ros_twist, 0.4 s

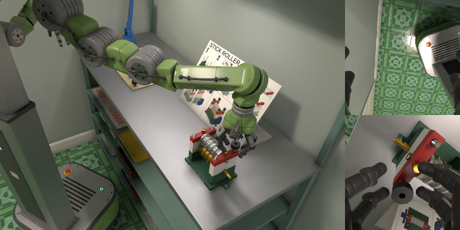R 118 -810 158, 0 0 -100, -9 100 0, 37, tips 18 -26 147, 18 27 147, -18 26 147, -18 -26 147. L 418 256 162, 0 0 -100, -38 -92 0, 126, tips 18 74 147, 18 -74 147, -18 -74 147, -18 74 147. Base. Camera -535 -936 809, 68 36 -63, 48 -88 2

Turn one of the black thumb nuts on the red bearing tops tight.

right_twist: {linear: {x: 0.019, y: -0.031, z: 0.000}, angular: {x: 0.02, y: 0.00, z: 2.14}}
right_gripper: {position: 0.036}
right_thumb: {thumb_x: 0.000, thumb_y: 0.000, thumb_z: 0.000}
right_index: {index_x: 0.000, index_y: 0.000, index_z: 0.000}
right_middle: {middle_x: 0.000, middle_y: 0.000, middle_z: 0.000}
right_ring: {ring_x: 0.000, ring_y: 0.000, ring_z: 0.000}
left_twist: {linear: {x: 0.000, y: 0.000, z: 0.000}, angular: {x: 0.00, y: 0.00, z: 0.00}}
left_gripper: {position: 0.126}
left_thumb: {thumb_x: 0.000, thumb_y: 0.000, thumb_z: 0.000}
left_index: {index_x: 0.000, index_y: 0.000, index_z: 0.000}
left_middle: {middle_x: 0.000, middle_y: 0.000, middle_z: 0.000}
left_ring: {ring_x: 0.000, ring_y: 0.000, ring_z: 0.000}
cmd_vel: {linear: {x: 0.000, y: 0.000}, angular: {z: 0.000}}
